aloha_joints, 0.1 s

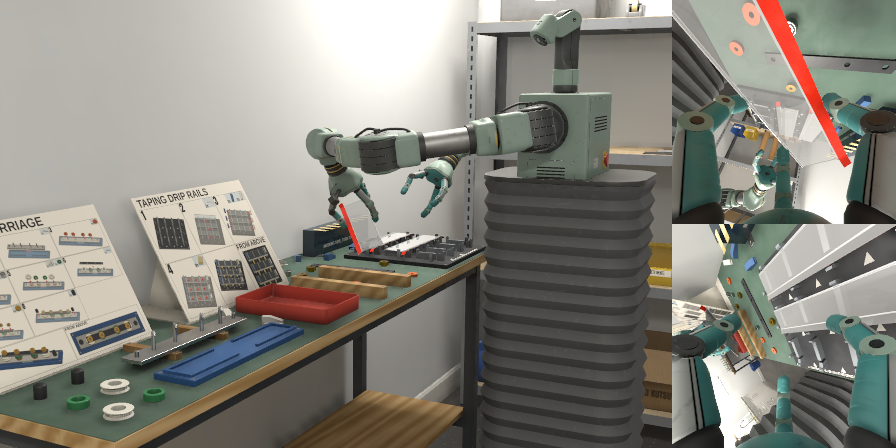R joints 92 63 -108 112 -80 38 -9, 493 -191 143, 26 67 -70, -77 -30 -57, 105, tips 0 -61 147, 52 30 147, -53 30 147. L joints 79 39 -79 80 -98 99 42, 527 145 149, -21 -50 -84, 78 42 -45, 90, tips 0 56 147, 45 -27 147, -43 -27 147. Torso joints 431. Base. Camera -527 2274 505, 46 -87 -16, -88 -47 0
[1.385, 0.674, -1.385, 1.392, -1.704, 1.727, 0.725, 0.63, 0.000, 0.056, 0.147, 0.045, -0.027, 0.147, -0.043, -0.027, 0.147, 1.601, 1.102, -1.891, 1.951, -1.390, 0.667, -0.150, 0.74, 0.000, -0.061, 0.147, 0.052, 0.030, 0.147, -0.053, 0.030, 0.147, 0.431, 0.000, 0.000, 0.000]

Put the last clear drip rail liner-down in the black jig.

[1.279, 0.664, -1.215, 1.440, -1.559, 1.611, 1.032, 0.53, 0.000, 0.051, 0.147, 0.043, -0.025, 0.147, -0.041, -0.024, 0.147, 1.229, 1.165, -1.487, 1.838, -0.963, 0.740, -0.893, 0.74, 0.000, -0.061, 0.147, 0.052, 0.030, 0.147, -0.053, 0.030, 0.147, 0.430, 0.000, 0.000, 0.000]
